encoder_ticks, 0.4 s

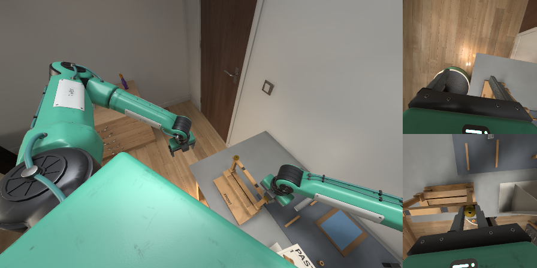R joints 75 32 -111 113 65 -70 -66, 443 -100 261, 1 0 -100, -43 -90 0, 26. L joints 87 65 -122 127 -122 70 130, 417 342 312, 8 15 -98, 86 -51 -1, 97. Torso joints 907. Base. Head 32 50. Camera 121 43 934, 54 34 -77, 53 -85 0
2897,2407,788,3328,2784,1255,1292,26,3043,2789,659,3491,665,2849,3528,97,907,0,0,2048,2414,2617

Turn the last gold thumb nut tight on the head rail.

2826,2425,872,3326,2758,1194,1812,22,3043,2789,659,3491,665,2849,3528,97,908,0,0,2048,2414,2616
